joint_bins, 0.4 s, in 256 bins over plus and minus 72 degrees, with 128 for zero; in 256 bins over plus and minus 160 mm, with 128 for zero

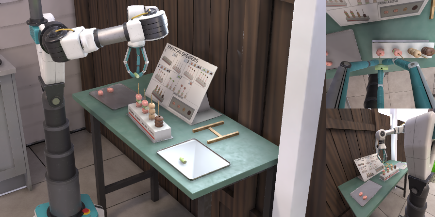R joints 108 34 -105 113 -78 80 13, 402 -47 226, 0 1 -100, -46 -89 -1, 16, tips 0 -12 199, 10 5 198, -17 9 200. Torso joints 467. Base. Camera -357 -2137 1156, 35 82 -45, 92 -40 -1

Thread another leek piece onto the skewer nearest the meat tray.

126 126 127 125 126 127 127 1 128 128 128 128 128 128 128 128 128 128 128 128 128
